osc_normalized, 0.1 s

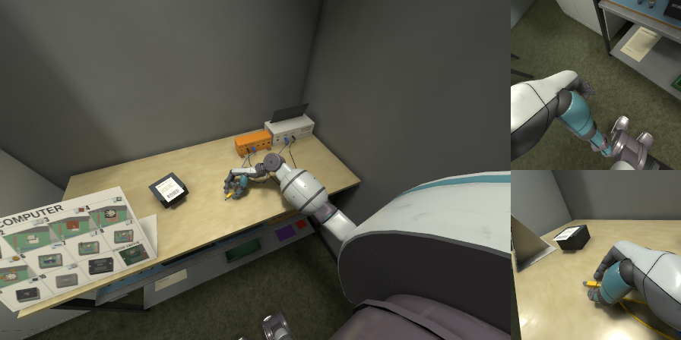R 590 -168 819, -25 67 -69, 94 35 0, 13, tips 22 35 153, 23 82 155, 9 54 93. L 138 238 651, -18 -44 -88, -40 -79 47, 119, tips 21 14 152, 30 -130 154, 6 -130 154. Base. Head -31 49. Camera 147 -39 1496, 56 -33 -75, -51 -86 0

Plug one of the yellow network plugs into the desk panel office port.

[0.000, 0.000, 0.000, 0.000, 0.000, 0.000, 0.78, 0.000, 0.000, 0.000, 0.000, 0.000, 0.000, 0.000, 0.000, 0.000, 0.000, 0.000, 0.000, 0.000, 0.000, 0.000, -1.00, 0.000, 0.000, 0.000, 0.000, 0.000, 0.000, 0.000, 0.000, 0.000, 0.000, 0.000, 0.000, 0.000, 0.000]
